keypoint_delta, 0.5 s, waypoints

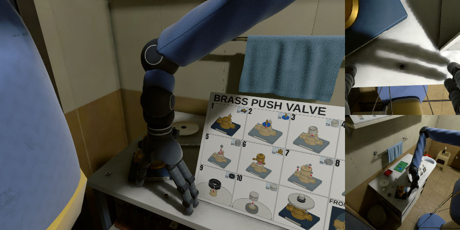R -42 445 475, 0 100 -1, 84 0 -54, 152, tips 0 -90 177, 15 86 180, -15 86 179. Camera 1276, -2 42 91, 100 4 0

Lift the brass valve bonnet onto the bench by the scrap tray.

R499485504520500496480500503t500512500i500491499m500492499
